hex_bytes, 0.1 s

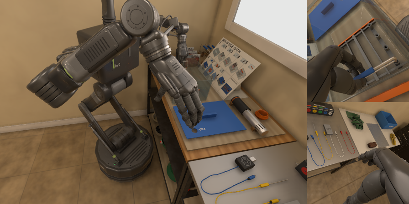R 69 291 313, 0 100 0, 79 0 -62, 96, tips 15 -12 123, 21 106 124, 4 106 125, -13 107 122, -28 104 102. L 198 566 1104, -7 96 27, -22 -28 93, 8, tips 16 -33 125, 24 -56 126, 6 -57 125, -10 -43 56, -22 -42 51. Base. Camera 719, 2 66 75, 100 -4 0

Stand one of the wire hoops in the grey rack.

8008008008008008000008008008008008008008008008008008008008008008007FF8107CE800800800FFF7F984180D8067DF8078007EC801800800800800800800800800800
